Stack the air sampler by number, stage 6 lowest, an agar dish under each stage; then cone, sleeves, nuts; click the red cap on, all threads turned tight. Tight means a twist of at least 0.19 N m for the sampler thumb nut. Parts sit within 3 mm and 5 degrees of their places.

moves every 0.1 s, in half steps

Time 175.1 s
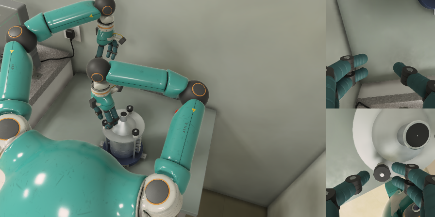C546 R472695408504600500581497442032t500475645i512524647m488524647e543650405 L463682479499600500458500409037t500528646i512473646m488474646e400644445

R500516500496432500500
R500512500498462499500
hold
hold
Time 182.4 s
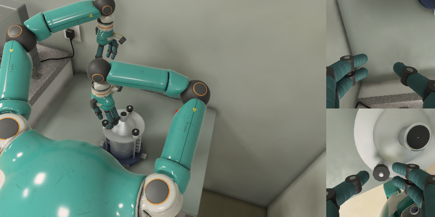C546 R472696408503600501584498445033t500475645i512525647m488525647e544648404 L463682479499600500458500409037t500528646i512473646m488474646e400643445

R501518498496422498500
R500512500498452499500
hold
hold
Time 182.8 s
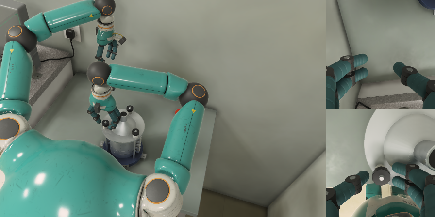C546 R472698408503600501596497472033t500475645i512525647m488525647e543652405 L463682479499600500458500409037t500528646i512473646m488474646e400644445

R498500499500504500500t500501500i500498500m500498500
R498500499500510500500t500510500i500490500m500490500
R497500501500516500500t500502500i500498500m500498500
R499500502500520500500t500507498i500495498m500495498
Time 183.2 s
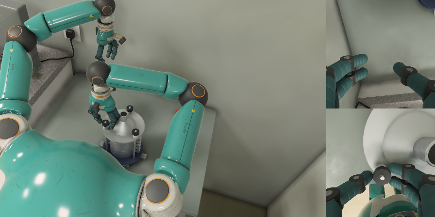C546 R471698408503600501593497464023t500479645i512520647m488520647e543652405 L463682479499600500458500409037t500528646i512473646m488474646e400644445

R500500500502536501500t500505500i500495500m500499500
R502500501502558501500t500504500i500496500m500500501
R502500501502586501500t500499500i500501500m500499500e503476493
R502500501504606500500t500504497i500497498m500496498
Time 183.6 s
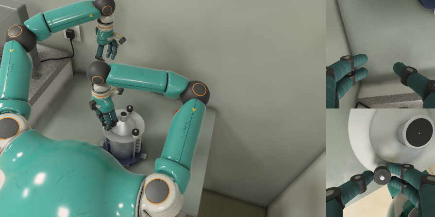C546 R472698408504600500564498423020t500481645i512518646m488519647e544649404 L463682479499600500458500409037t500528646i512473646m488474646e400643445

R502500501506614501500t500510496i500494497m500492497e504464486
R500502500504616502500t500511496i500492497m500492497
R501500498504616502500e499468487
R501500498506616501500t500510496i500492498m500493498
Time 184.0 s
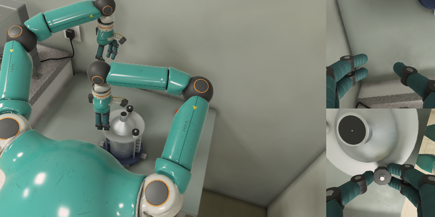C546 R472698408504600500484501401017t500483644i512517645m488517645e544642401 L463682479499600500458500409037t500528646i512473646m488474646e400644445

R501500498506616501500e500466485
R501500498505616502500
R501500498504616502500e499464482
R499500497504618502500
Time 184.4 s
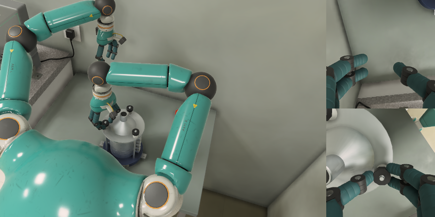C546 R473698408504600500415503447017t500483644i512516645m488517645e544635398 L463682479499600500458500409037t500528646i512473646m488474646e400644445

R499500497506618501500
R499500497506616501500e492462479
R499500497505616502500
R499500497504618502500e488460477
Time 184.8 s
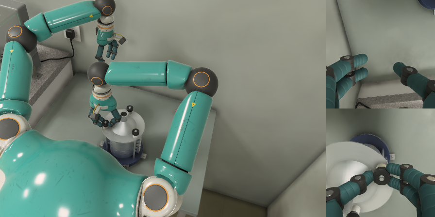C546 R473698407503600501405503530016t500483644i512516645m488517646e543627394 L463682479499600500458500409037t500528646i512473646m488474646e400644445

R498500499504616502500
R496500498504616500500
R496500498506618501500e481462474
R496500498506616501500
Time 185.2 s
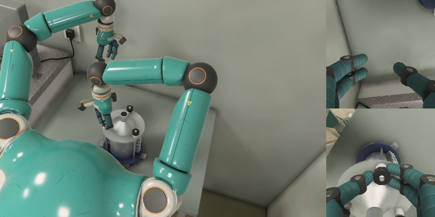C546 R472698407504600501461501592017t500483644i512516645m488517646e540619389 L463682479499600500458500409037t500528646i512473646m488474646e400644445

R498500499504614502500e488478483
R498500499504612502500e496498498
R497500501504612500500e497500501
R497500501504612500500e497500501
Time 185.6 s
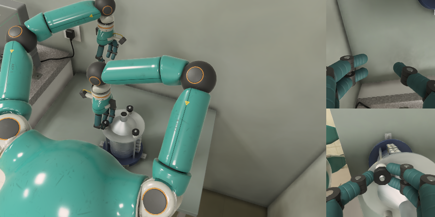C546 R472698407504600500542498591016t500483644i512516646m488517646e538616387 L463682479499600500458500409037t500528646i512473646m488474646e400644445

R497500501506610501500e501502503
R497500501505610502500
R497500501504598502500e495494496
R497500501503580499500e496496498
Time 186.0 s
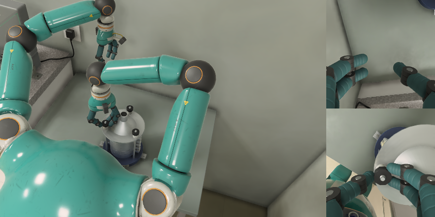C546 R472698407504600500592497538016t500484644i512517646m488518646e537616386 L463682479499600500458500409037t500528646i512473646m488474646e400644445

R500500500502550501500t500509497i500493497m500494498
Rt500510497i500492497m500493498
Rt500507498i500493498m500495499
Rt500506498i500494498m500496499
Rt500505498i500495498
R500498500t500502499i500497499m500498499
R500496500t500499500i500500499m500500499
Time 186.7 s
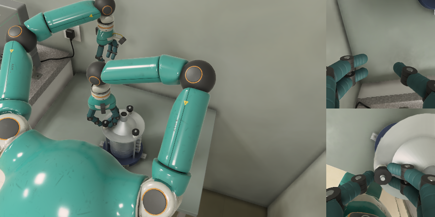C546 R472698407503600500597497524017t500483644i512518646m488518646e537615386 L463682479499600500458500409037t500528646i512473646m488474646e400644445

R500492500500484500500t500499500i500502500m500502500
R501486498498462499500t500498500i500503500m500503500
R501484498496434498500t500497500i500504500m500504500e520534524
R501488498496408498500t500495500i500504500m500504500e523546532
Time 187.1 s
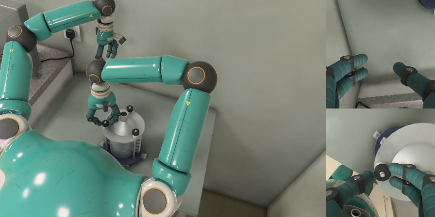C546 R472695407504600500587497549023t500481645i512521646m488521646e540618388 L463682478499600500458500409037t500528646i512473646m488474646e400644445

R502492501496394498500t500495500
R503496499496390498500t500496501i500502501
R501500498494390499500
R503502499494390499500e509534519
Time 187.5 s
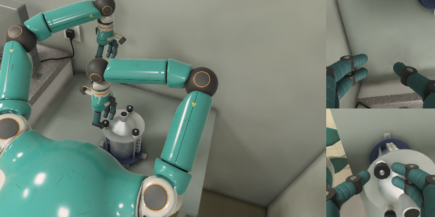C546 R472694407504600500526499597031t500475645i512524647m488524646e543628394 L463682479499600500458500409037t500528646i512473646m488474646e400644445

R502502501496388498500t500499500
R502500501496388498500
R502500501495388498500e505534518
R502500501494390499500e504522511
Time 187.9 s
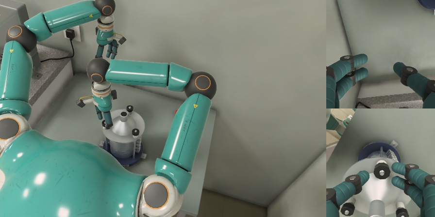C546 R472695407504600501446502584032t500475645i512524647m488524646e544635398 L463682479499600500458500409037t500528646i512473646m488474646e400644445

R502500501494390499500
R502500501496388498500e501528513
R501500503496388498500
R499500502496388498500e499528513
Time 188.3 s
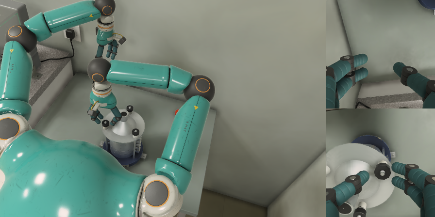C546 R473694407504600501402504519032t500474645i512524647m488524646e545641401 L463682479499600500458500409037t500528646i512473646m488474646e400644445

R499502502494390499500
R499500502495390498500
R499500502496388498500e495526511
R499500502496388500500e498514505
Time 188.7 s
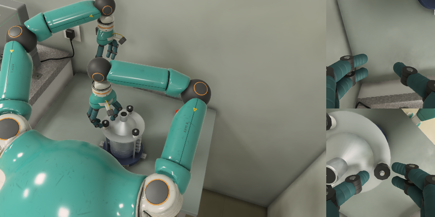C546 R472694408504600501420503441032t500474645i512524647m488524646e544647403 L463682479499600500458500409037t500528646i512473646m488474646e400644445

R499500502494390499500e500500500
R499500502495388498500e496492498
R498502499496388498500e496498500
R498500499496390500500e496494498
